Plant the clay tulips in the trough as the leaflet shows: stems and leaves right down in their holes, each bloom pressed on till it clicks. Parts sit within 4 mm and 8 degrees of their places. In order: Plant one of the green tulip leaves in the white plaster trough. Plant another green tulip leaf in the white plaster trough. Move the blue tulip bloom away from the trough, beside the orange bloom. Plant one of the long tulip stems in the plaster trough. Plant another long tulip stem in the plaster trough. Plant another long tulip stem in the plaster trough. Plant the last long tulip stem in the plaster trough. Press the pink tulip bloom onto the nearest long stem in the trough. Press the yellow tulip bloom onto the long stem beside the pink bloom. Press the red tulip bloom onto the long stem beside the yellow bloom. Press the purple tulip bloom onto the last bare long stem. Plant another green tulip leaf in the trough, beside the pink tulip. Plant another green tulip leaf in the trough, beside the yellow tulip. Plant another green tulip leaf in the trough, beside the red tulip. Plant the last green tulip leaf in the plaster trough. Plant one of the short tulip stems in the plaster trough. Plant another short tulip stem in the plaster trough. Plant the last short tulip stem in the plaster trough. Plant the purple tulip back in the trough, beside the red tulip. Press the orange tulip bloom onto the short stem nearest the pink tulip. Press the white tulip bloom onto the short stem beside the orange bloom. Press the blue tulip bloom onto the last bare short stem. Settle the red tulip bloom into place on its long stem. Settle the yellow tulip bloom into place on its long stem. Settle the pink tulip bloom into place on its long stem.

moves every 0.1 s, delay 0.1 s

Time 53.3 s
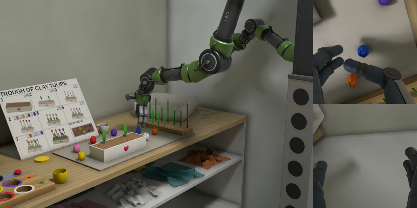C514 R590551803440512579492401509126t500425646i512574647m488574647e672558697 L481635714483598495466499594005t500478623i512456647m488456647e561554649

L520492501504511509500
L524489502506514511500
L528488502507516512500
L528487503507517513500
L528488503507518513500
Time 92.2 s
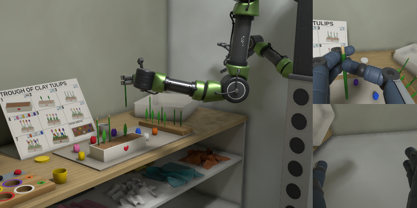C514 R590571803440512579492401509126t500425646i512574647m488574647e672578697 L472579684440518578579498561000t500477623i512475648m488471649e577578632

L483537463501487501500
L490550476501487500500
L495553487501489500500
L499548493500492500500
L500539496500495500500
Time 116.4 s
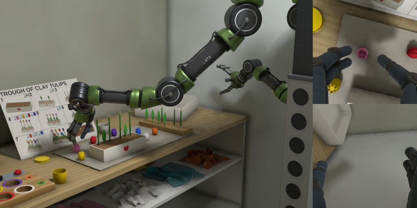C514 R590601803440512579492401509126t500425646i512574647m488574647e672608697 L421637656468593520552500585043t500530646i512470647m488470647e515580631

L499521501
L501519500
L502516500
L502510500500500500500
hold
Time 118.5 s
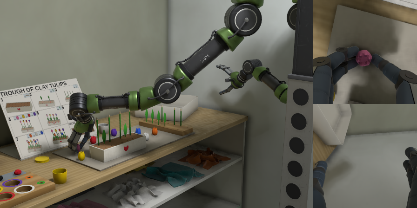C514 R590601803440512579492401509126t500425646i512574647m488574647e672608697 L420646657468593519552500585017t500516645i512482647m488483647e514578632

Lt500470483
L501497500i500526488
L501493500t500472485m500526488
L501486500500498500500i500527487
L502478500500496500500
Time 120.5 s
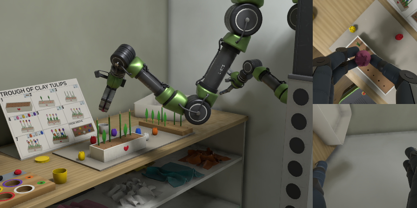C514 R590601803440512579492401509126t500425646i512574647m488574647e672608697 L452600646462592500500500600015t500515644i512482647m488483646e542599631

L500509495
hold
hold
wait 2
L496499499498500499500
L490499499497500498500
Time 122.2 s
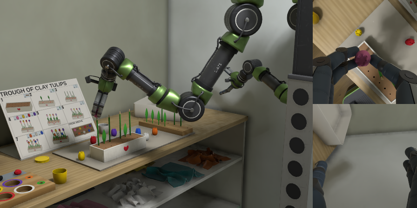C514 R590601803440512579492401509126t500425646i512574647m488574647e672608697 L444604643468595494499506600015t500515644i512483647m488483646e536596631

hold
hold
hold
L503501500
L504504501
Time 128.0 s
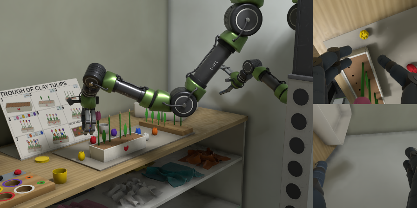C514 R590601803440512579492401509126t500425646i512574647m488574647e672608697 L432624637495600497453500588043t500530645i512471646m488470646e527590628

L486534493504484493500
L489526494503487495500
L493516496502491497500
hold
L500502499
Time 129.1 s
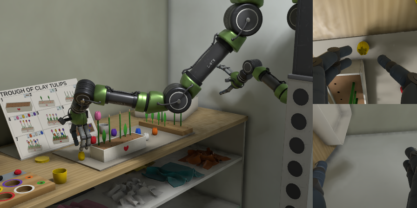C514 R590601803440512579492401509126t500425646i512574647m488574647e672608697 L427637635503600502438500578043t500530645i512471646m488470646e523587627

L502520499
L501519500
L502517500
L501510500
hold
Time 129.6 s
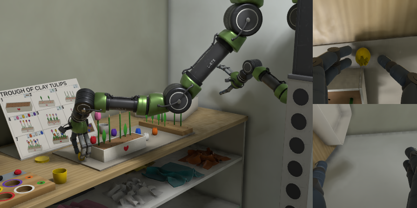C514 R590601803440512579492401509126t500425646i512574647m488574647e672608697 L427645634503600502438500578043t500530645i512471646m488470646e523587627

hold
hold
Lt500497500i500504500m500504500
Lt500496500
Li500505500m500504500
Lt500496500i500504500m500504500
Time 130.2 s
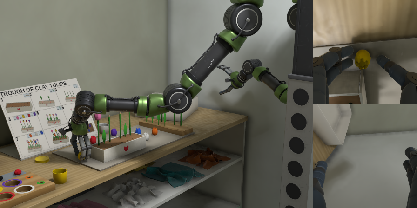C514 R590601803440512579492401509126t500425646i512574647m488574647e672608697 L427646634503600502438500578036t500527645i512474646m488474646e523587627

Lt500496500i500504500m500504500
Li500504500m500504500
Lt500497500i500504500m500504500
Lt500497500i500504500m500504500
Lt500497500i500504500m500504500
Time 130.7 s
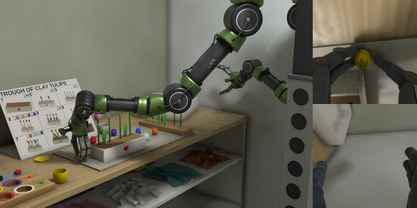C514 R590601803440512579492401509126t500425646i512574647m488574647e672608697 L427646634503600502438500578026t500522645i512480646m488479646e523587627

Lt500497500i500504500m500504500
Lt500497500i500504500m500504500
Lt500497500i500504500m500504500
Lt500502500i500505500m500501500
Lt500490496i500508497m500508497
Lt500478490i500517493m500517493
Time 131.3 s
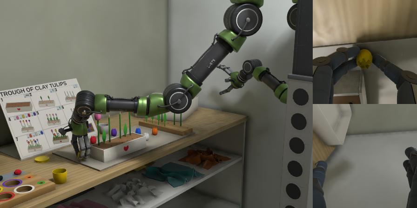C514 R590601803440512579492401509126t500425646i512574647m488574647e672608697 L427646634503600502438500578020t500521645i512484647m488483647e523587627

Lt500472486i500519491m500520491
Li500519491
L502495500i500521490m500521491
L502490500t500475488i500522490
L501482500t500474487m500522490
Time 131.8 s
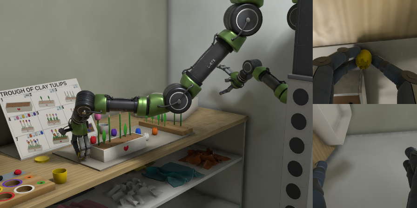C514 R590601803440512579492401509126t500425646i512574647m488574647e672608697 L427646634503600502438500578015t500517643i512485646m488484646e523587627

L501474500500501500500i500523489m500523490
L501466500500502500500t500473487
L501459500t500473486i500524488
L501451500500502500500t500472486m500524489
L501444500501503500500
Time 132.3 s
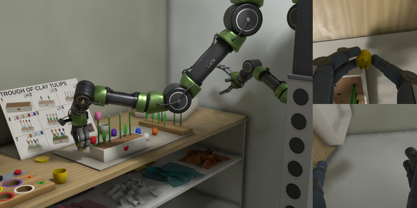C514 R590601803440512579492401509126t500425646i512574647m488574647e672608697 L427634634502600502439500579015t500517643i512485646m488484646e522586627

L502439500500503500500
L502437500500503500500
L506437503500504499500
L512439507500504499500
L523447515500504499500
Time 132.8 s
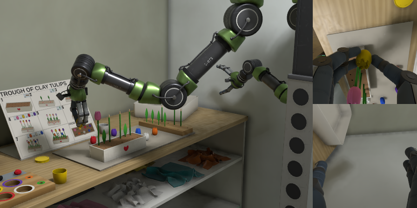C514 R590601803440512579492401509126t500425646i512574647m488574647e672608697 L428606635502600502443500582015t500517643i512485646m488484646e517581627

L534458523500504500500
L544474530500504500500
L550487535500504499500
L553496536500504499500
L552502536501504499500
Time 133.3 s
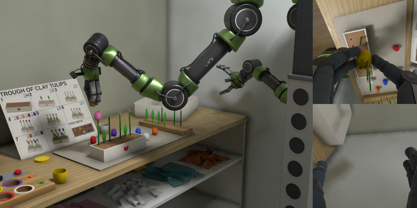C514 R590601803440512579492401509126t500425646i512574647m488574647e672608697 L444592646502600501448500585015t500517643i512485646m488484646e524588632

L548512533501503499500
L540521528501503499500
L525525518
L510524508
L502516501
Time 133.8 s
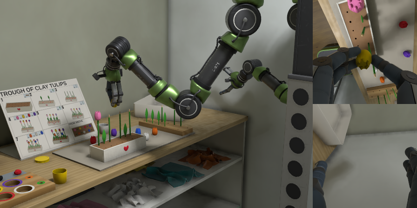C514 R590601803440512579492401509126t500425646i512574647m488574647e672608697 L460599658503600502452500588015t500517643i512485646m488484646e536596636

hold
hold
hold
hold
L497499496498500499500
L493499493496500499500
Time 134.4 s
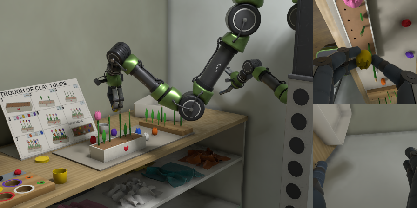C514 R590601803440512579492401509126t500425646i512574647m488574647e672608697 L460602658503600502452500588015t500517643i512485646m488484646e537596636

L488500489495500498500t500473487i500525488
L487500488494500498500
L488500489495500498500
L492500492496500498500
L496501495
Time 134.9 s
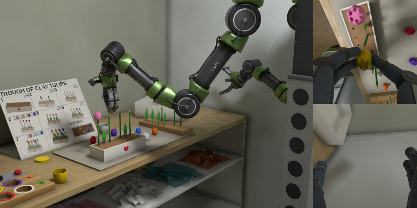C514 R590601803440512579492401509126t500425646i512574647m488574647e672608697 L455603654506600495452508587015t500517643i512485646m488484646e531593636

L499502497
L501503499
L502503500
L502504500
L502503500
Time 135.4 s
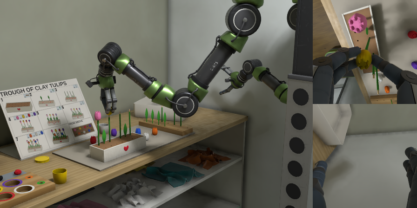C514 R590601803440512579492401509126t500425646i512574647m488574647e672608697 L454604653507600493452509587015t500517643i512485646m488484646e532593636

L501502500
hold
hold
hold
L502501502i500525487
L502504505
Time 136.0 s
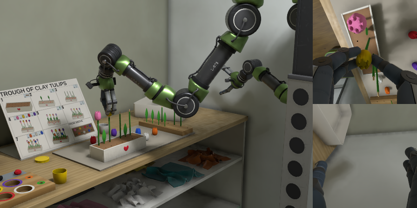C514 R590601803440512579492401509126t500425646i512574647m488574647e672608697 L454605653507600493452509587015t500517643i512485646m488484646e532593636

L501507505
L501509502
L501512500
L501515499499500500500
L500515500497500498500
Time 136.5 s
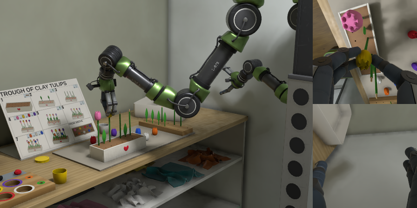C514 R591601803440512579493401509126t500425646i512574647m488574647e672607697 L454607654506600493452509587015t500517643i512485645m488484645e533594636

L499515500495500496500t500472485i500523489
L499515499499500495500
L500514497505500496500
L502514495507500501500
L504513496506500505500
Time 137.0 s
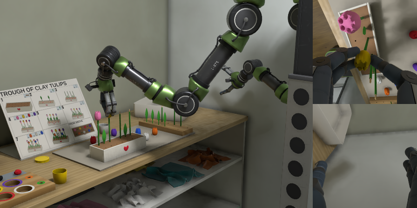C514 R591601803440512579493401509126t500425646i512574647m488574647e672608697 L453608654509599495452509587015t500515642i512484645m488483646e532593636

L504513498499500507500
L503513501494500504500
L501514502494500499500
L499514500497500494500
L499514498500500494500
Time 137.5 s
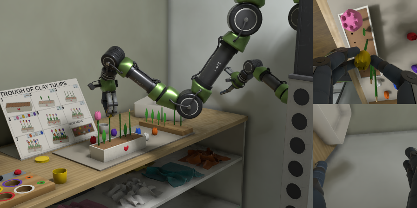C514 R591601803440512579493401509126t500425646i512574647m488574647e672608697 L454608655504600491452510587015t500515642i512484645m488483645e533594637

L500513497502500497500
hold
L502513498
hold
hold
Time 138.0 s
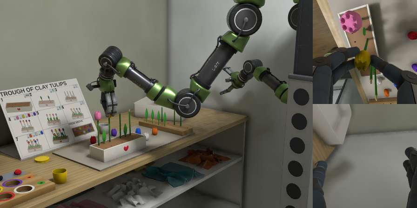C514 R591601803440512579493401509126t500425646i512574647m488574647e672608697 L454608654506600493452509587015t500515642i512483645m488483645e533594637

hold
L501506500
L502499501
L501498501
hold
hold
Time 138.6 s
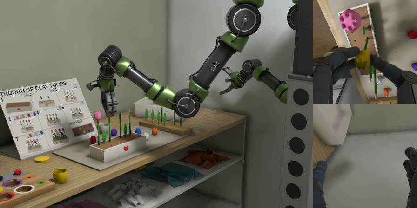C514 R590601803440512579492401509126t500425646i512574647m488574647e672608697 L454607655507599493452510587015t500515642i512483646m488483646e532594637

hold
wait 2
Lt500486495i500513496m500513496
Lt500501500i500501500m500501500
Lt500501500i500499500m500499500
Lt500502500i500497500m500497500
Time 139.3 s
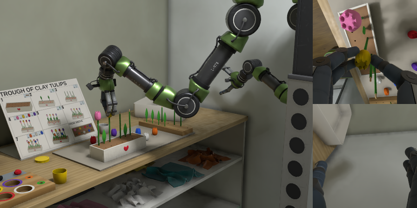C514 R590601803440512579492401509126t500425646i512574647m488574647e672608697 L454607655507599493452510587018t500517643i512483646m488482646e533594637

Lt500503500i500496500m500496500
Lt500509501i500490500m500491500
Lt500512502i500490500m500491500
Lt500509502
Li500496500
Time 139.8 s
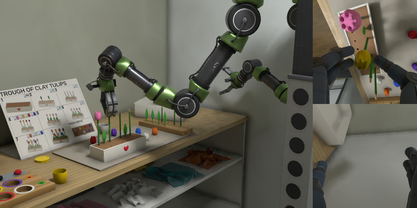C514 R590601803440512579492401509126t500425646i512574647m488574647e672608697 L454608655507599493452510587039t500528644i512472646m488472646e533594637

Lt500502501
L502493501
L504483501
L504473505500500501500t500501500
L502466509500499502500
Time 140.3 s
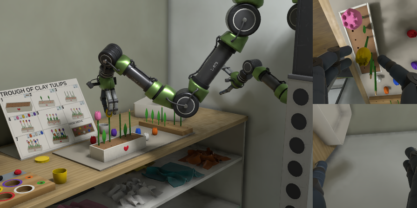C514 R590601803440512579492401509126t500425646i512574647m488574647e672608697 L454603655507600493452509587042t500530645i512471646m488471646e531593637

L494469518499499504500
L483478530497497507500
L477498536496496509500
L477521535495496511500
L480540530495496512500
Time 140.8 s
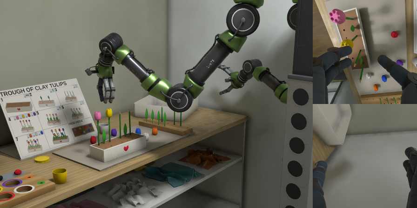C514 R590601803440512579492401509126t500425646i512574647m488574647e672608697 L447598667497599489447508585043t500531645i512471646m488471646e528590644

L482550527496496513500
L483554526496495513500
L483555526496496513500
L483554526496496513500
L483553525496496512500
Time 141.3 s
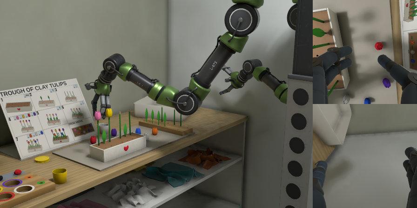C514 R590601803440512579492401509126t500425646i512574647m488574647e672608697 L438620679481596481441504581043t500531645i512471646m488470646e536595648

L486547521496497511500
L490537517497498509500
L494524511498498506500
L497512505
L499504502500500502500
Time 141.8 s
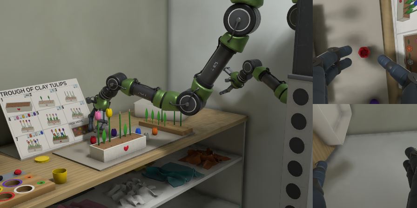C514 R590601803440512579492401509126t500425646i512574647m488574647e672608697 L433635686472593476437501578043t500531645i512471646m488470646e539595651

hold
hold
hold
L499507498
L498514496
L497519496
